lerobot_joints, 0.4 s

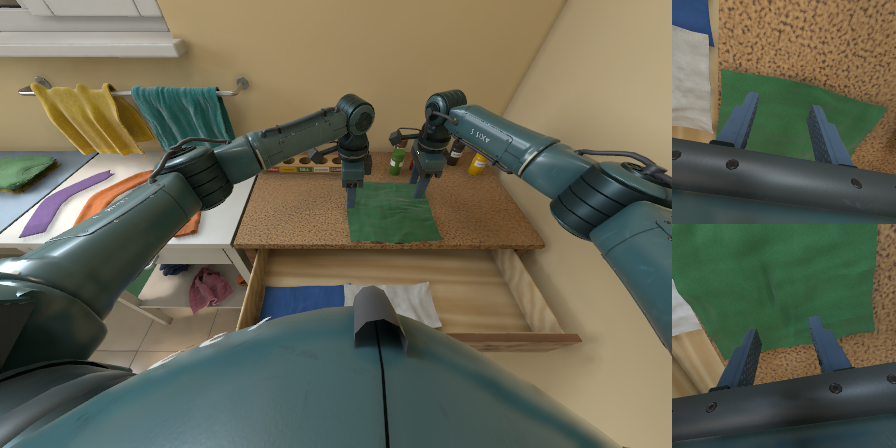R joints 80 16 -79 51 -102 90 -64, 608 -141 868, 0 1 -100, 99 14 0, 50. L joints 76 10 -74 66 72 -96 -29, 546 35 870, 0 -1 -100, 99 14 0, 51. Torso joints 349. Base. Camera 106 11 1273, 64 9 -76, 14 -99 0
{"right_j1.pos": 80.3, "right_j2.pos": 16.2, "right_j3.pos": -79.0, "right_j4.pos": 51.4, "right_j5.pos": -101.7, "right_j6.pos": 90.1, "right_j7.pos": -63.6, "right_grip.pos": 45, "left_j1.pos": 75.6, "left_j2.pos": 9.9, "left_j3.pos": -73.9, "left_j4.pos": 65.6, "left_j5.pos": 71.8, "left_j6.pos": -95.8, "left_j7.pos": -29.1, "left_grip.pos": 47, "t1.pos": 349.0, "forward.pos": 0.0, "left.pos": 0.0, "turn_left.pos": 0.0}

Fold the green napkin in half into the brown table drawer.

{"right_j1.pos": 80.3, "right_j2.pos": 18.1, "right_j3.pos": -78.9, "right_j4.pos": 51.4, "right_j5.pos": -101.5, "right_j6.pos": 90.0, "right_j7.pos": -65.5, "right_grip.pos": 45, "left_j1.pos": 77.9, "left_j2.pos": -0.8, "left_j3.pos": -74.2, "left_j4.pos": 45.6, "left_j5.pos": 70.5, "left_j6.pos": -92.1, "left_j7.pos": -37.6, "left_grip.pos": 47, "t1.pos": 349.0, "forward.pos": 0.0, "left.pos": -0.1, "turn_left.pos": 0.0}
